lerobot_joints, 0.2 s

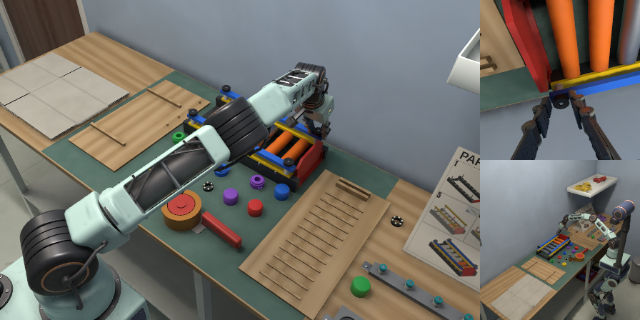R joints 25 66 42 53 -46 46 11, 813 -81 113, 45 1 -89, -3 100 0, 35. Torso joints 370. Base. Camera -100 -461 924, 57 42 -70, 61 -79 2
{"j1.pos": 24.7, "j2.pos": 66.4, "j3.pos": 42.5, "j4.pos": 53.4, "j5.pos": -45.9, "j6.pos": 46.1, "j7.pos": 11.4, "grip.pos": 25, "t1.pos": 370.1, "forward.pos": 0.0, "left.pos": 0.0, "turn_left.pos": 0.0}

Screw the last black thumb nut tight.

{"j1.pos": 24.7, "j2.pos": 66.5, "j3.pos": 42.5, "j4.pos": 53.4, "j5.pos": -45.9, "j6.pos": 46.1, "j7.pos": 11.4, "grip.pos": 0, "t1.pos": 370.1, "forward.pos": -0.1, "left.pos": -0.1, "turn_left.pos": 0.0}
